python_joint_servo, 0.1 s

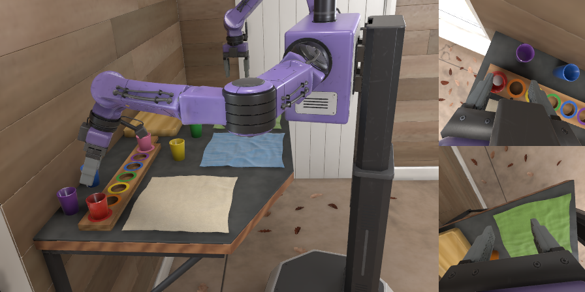R joints 165 19 -2 120 -11 -54 -69, 427 -303 142, 0 0 -100, -100 -8 0, 70. L joints 131 87 49 102 50 84 -160, 521 522 124, 38 19 -90, 45 -89 0, 69. Torso joints 749. Base. Camera -89 1148 540, 36 -83 -42, -93 -36 -8
right.servo_j([2.884, 0.332, -0.027, 2.098, -0.190, -0.950, -1.198])
right.gripper.move(0.070)
left.servo_j([2.287, 1.522, 0.855, 1.781, 0.877, 1.466, -2.794])
left.gripper.move(0.069)
torso.move(0.749)
base.move(0.000, 0.000, 0.000)

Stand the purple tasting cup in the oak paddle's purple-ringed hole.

left.servo_j([2.271, 1.486, 0.849, 1.747, 0.911, 1.430, -2.788])
